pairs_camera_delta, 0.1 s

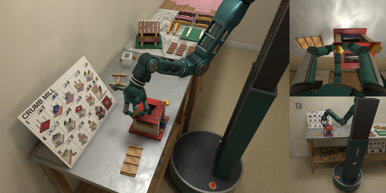R -40 72 949, 0 73 69, 77 -44 46, 19, tips 0 -16 151, 19 11 151, -14 8 151. Base. Camera 1700, 0 -72 -69

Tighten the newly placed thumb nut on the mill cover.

position x=+1 y=-1 z=+1 rotation rx=+0.3 ry=+0.3 rz=+0.0 grip=-15 thumb thumb_x=+0 thumb_y=+10 thumb_z=-5 index index_x=-15 index_y=-8 index_z=-8 middle middle_x=+13 middle_y=-7 middle_z=-8 | base forward=+0 left=+0 turn_left=+0.0
